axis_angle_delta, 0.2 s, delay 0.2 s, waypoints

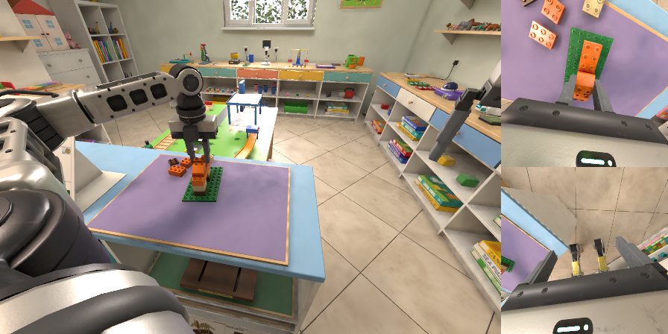R 462 -55 263, 0 0 -100, 0 -100 0, 110. L 366 464 104, 0 0 -100, 64 -77 0, 30. Base. Head 40 36. Camera 107 56 407, 62 52 -59, 65 -76 0

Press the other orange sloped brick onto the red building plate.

right position: 0.0 0.0 0.0
left position: 0.0 0.0 -1.3; rotation: -0.28 0.91 -0.31 0.2; gripper: 2.0
base: 0.1 0.0 0.0
head: -0.1 0.0
